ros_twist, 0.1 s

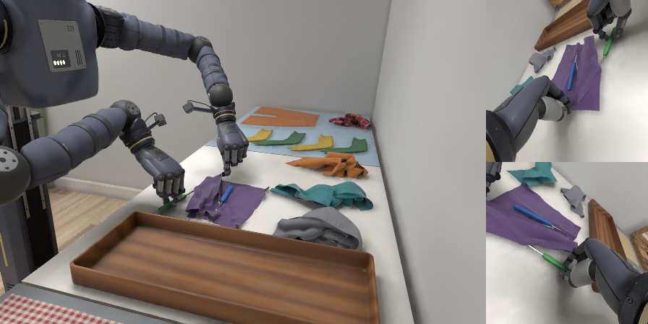R 415 -56 19, 2 -1 -100, 98 -19 2, 0, tips 16 36 123, 16 58 124, 7 45 63, -10 42 56, -22 42 51. L 488 149 31, 2 -3 -100, -62 79 -4, 0, tips 10 -42 124, 17 -49 125, 7 -45 63, -10 -43 56, -22 -42 51. Base. Camera 781 -744 401, -25 91 -34, 96 28 4

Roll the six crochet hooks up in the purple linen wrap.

right_twist: {linear: {x: -0.001, y: -0.010, z: 0.009}, angular: {x: 0.00, y: 0.00, z: 0.00}}
right_gripper: {position: 0.000}
right_thumb: {thumb_x: 0.000, thumb_y: 0.000, thumb_z: 0.000}
right_index: {index_x: 0.000, index_y: 0.000, index_z: 0.000}
right_middle: {middle_x: 0.000, middle_y: 0.000, middle_z: 0.000}
right_ring: {ring_x: 0.000, ring_y: 0.000, ring_z: 0.000}
right_little: {little_x: 0.000, little_y: 0.000, little_z: 0.000}
left_twist: {linear: {x: 0.000, y: 0.000, z: 0.000}, angular: {x: 0.00, y: 0.00, z: 0.00}}
left_gripper: {position: 0.000}
left_thumb: {thumb_x: 0.000, thumb_y: 0.000, thumb_z: 0.000}
left_index: {index_x: 0.000, index_y: 0.000, index_z: 0.000}
left_middle: {middle_x: 0.000, middle_y: 0.000, middle_z: 0.000}
left_ring: {ring_x: 0.000, ring_y: 0.000, ring_z: 0.000}
left_little: {little_x: 0.000, little_y: 0.000, little_z: 0.000}
cmd_vel: {linear: {x: 0.000, y: 0.000}, angular: {z: 0.00}}
